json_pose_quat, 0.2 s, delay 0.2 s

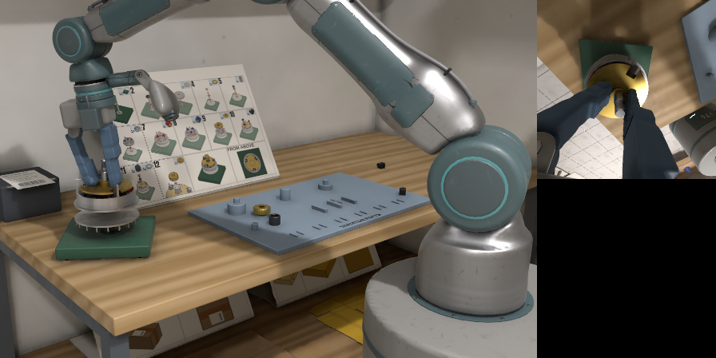R 618 235 124, -10 -9 -99, -75 -65 14, 24. Base. Camera -404 795 460, 71 -65 -28, -68 -74 1
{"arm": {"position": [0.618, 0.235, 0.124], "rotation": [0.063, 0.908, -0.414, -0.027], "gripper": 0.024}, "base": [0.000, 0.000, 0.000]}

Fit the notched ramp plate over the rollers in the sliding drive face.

{"arm": {"position": [0.617, 0.234, 0.123], "rotation": [0.064, 0.907, -0.415, -0.027], "gripper": 0.039}}
